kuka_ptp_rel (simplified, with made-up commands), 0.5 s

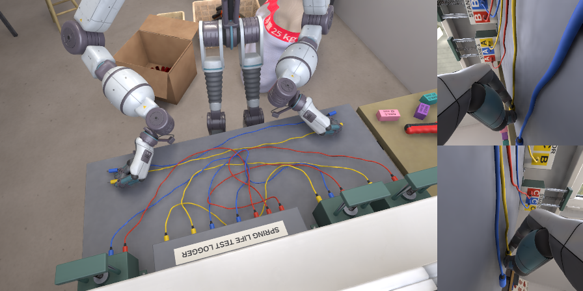R joints 13 49 -40 112 -37 -80 33, 511 -450 15, 14 -86 -49, 99 13 6, 0, tips 21 45 152, 24 73 155, 9 54 85. L joints -6 22 -25 119 -60 -93 23, 355 358 15, -18 85 -49, -97 -24 -7, 0, tips 21 -44 152, 24 -73 155, 9 -54 83. Torso joints 529. Camera 966 -82 828, -57 -1 -82, 6 100 -6

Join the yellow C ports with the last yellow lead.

R: PTP_REL {A1 1.00, A2 2.25, A3 -0.15, A4 2.53, A5 1.92, A6 0.79, A7 -1.62}
R: GRIP(0.6)
R: SET_thumb({thumb_x -0.6, thumb_y -3.8, thumb_z 1.6})
R: SET_index({index_x -0.9, index_y 3.8, index_z 1.7})
R: SET_middle({middle_x 0.1, middle_y 1.0, middle_z -3.9})
L: PTP_REL {A1 3.23, A2 -1.03, A3 -0.94, A4 2.59, A5 -0.02, A6 -2.60, A7 -5.15}
L: SET_thumb({thumb_x -0.8, thumb_y 5.5, thumb_z 2.0})
L: SET_index({index_x -1.4, index_y -6.4, index_z 2.7})
L: SET_middle({middle_x 0.1, middle_y -2.1, middle_z -4.3})
